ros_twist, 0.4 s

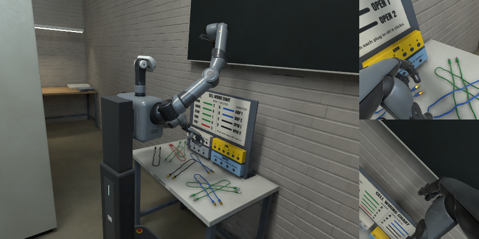R 552 -178 775, 0 0 -100, 100 0 0, 96, tips 17 -13 122, 29 106 123, 6 107 125, -18 107 121. L 356 -205 226, -19 -24 -95, -86 50 5, 38, tips 17 -7 120, 27 -78 112, 6 -44 75, -13 -40 67. Base. Camera -753 -1060 807, 71 65 -27, 68 -73 6

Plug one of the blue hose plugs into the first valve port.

right_twist: {linear: {x: 0.000, y: 0.000, z: 0.000}, angular: {x: 0.00, y: 0.00, z: 0.00}}
right_gripper: {position: 0.096}
right_thumb: {thumb_x: 0.000, thumb_y: 0.000, thumb_z: 0.000}
right_index: {index_x: 0.000, index_y: 0.000, index_z: 0.000}
right_middle: {middle_x: 0.000, middle_y: 0.000, middle_z: 0.000}
right_ring: {ring_x: 0.000, ring_y: 0.000, ring_z: 0.000}
left_twist: {linear: {x: 0.101, y: -0.020, z: -0.098}, angular: {x: -0.01, y: 0.00, z: 0.00}}
left_gripper: {position: 0.016}
left_thumb: {thumb_x: 0.000, thumb_y: -0.037, thumb_z: -0.015}
left_index: {index_x: -0.001, index_y: 0.019, index_z: 0.001}
left_middle: {middle_x: 0.000, middle_y: 0.000, middle_z: 0.000}
left_ring: {ring_x: 0.000, ring_y: 0.000, ring_z: 0.000}
cmd_vel: {linear: {x: 0.000, y: 0.000}, angular: {z: 0.000}}
